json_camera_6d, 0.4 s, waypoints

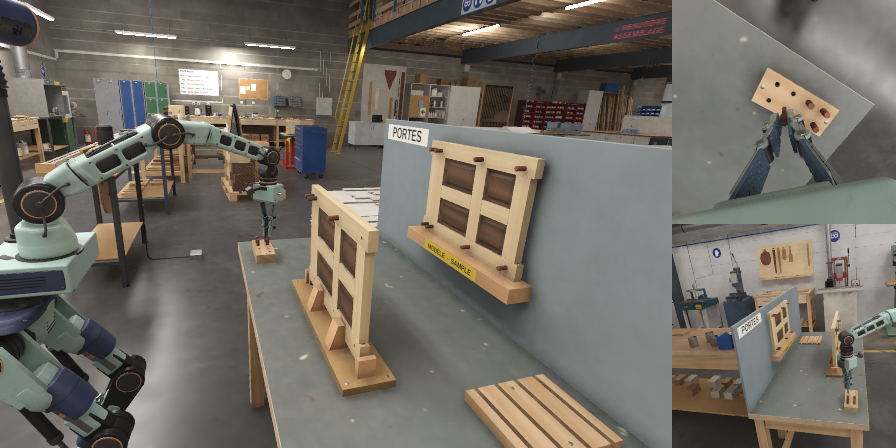R -255 27 1434, -5 95 30, -89 -18 42, 12. Base. Camera 564, 4 -95 -30
{"arm": {"position": [-0.255, 0.027, 1.434], "rotation": [-0.458, 0.246, -0.855, -0.888, -0.178, 0.424], "gripper": 0.012}, "base": [0.000, 0.000, 0.000]}

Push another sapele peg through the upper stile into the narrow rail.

{"arm": {"position": [-0.245, -0.005, 1.395], "rotation": [-0.392, 0.277, -0.877, -0.919, -0.072, 0.388], "gripper": 0.000}, "base": [0.000, 0.000, 0.000]}
